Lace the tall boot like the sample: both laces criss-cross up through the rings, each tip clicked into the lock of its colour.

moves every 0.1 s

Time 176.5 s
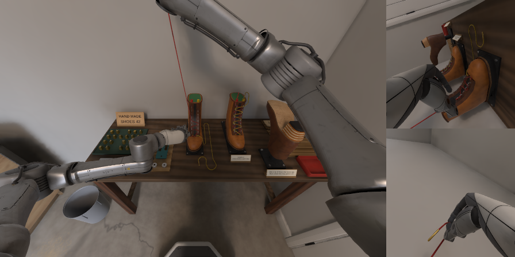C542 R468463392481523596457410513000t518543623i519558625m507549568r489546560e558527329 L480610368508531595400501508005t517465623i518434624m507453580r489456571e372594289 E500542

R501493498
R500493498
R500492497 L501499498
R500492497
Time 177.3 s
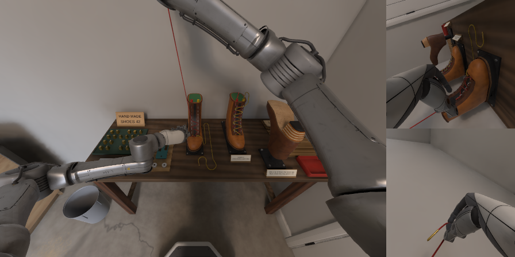C542 R468461392481522596458410512000t518542623i519557625m507549568r489546560e557526328 L480610368508531595400501508005t517465623i518434624m507453580r489456571e372594289 E500542

R501499498
hold
hold
hold
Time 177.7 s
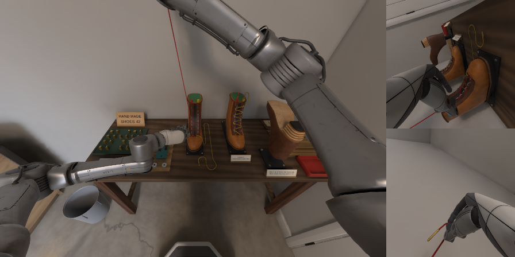C542 R468461392481523596457410513000t518542623i519557625m507549568r489546560e557526328 L480610368508531595400501508005t517465623i518434624m507453580r489456571e372594289 E500542

R502507504498499498500
R502517512496497496500
R502531525493494493500
R503543534489492490500
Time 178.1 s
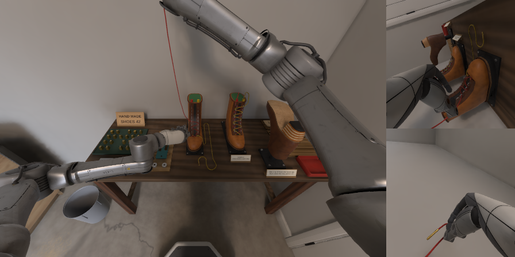C542 R467469398478529593451414516000t518542623i519557625m507549568r489546560e559528329 L480610368508531595400501508005t517465623i518434624m507453580r489456571e372594289 E500542

R503553533488491488500e519504499
R503559526488490488500
R505566515487490489500
R506573507487491489500
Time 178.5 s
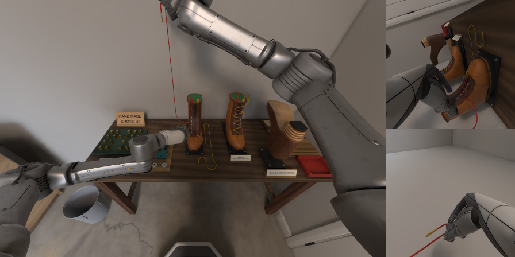C542 R468495409473549583435427522000t518542623i519557624m507549568r489546560e568531328 L480610368508531595400501508005t517465623i518434624m507453580r489456571e372594289 E500542

R506576502487491488500
R505577501487490488500e520508497
R505577501487490488500e516504497
R505576501487491488500e509502498
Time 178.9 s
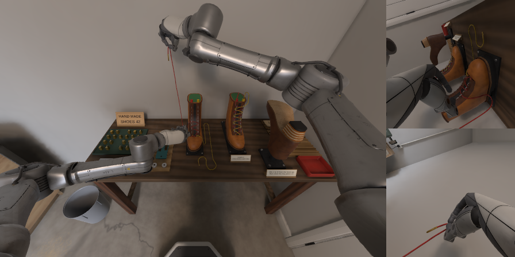C542 R470529410473568569420444524000t518542623i519558625m507549568r489546560e576536328 L480610368508531595400501508005t517465623i518434624m507453580r489456571e372594289 E500542

R504577501487491488500e503501499
R504577501488491488500e498501500
R505577502488491488500
R505577501487491488500
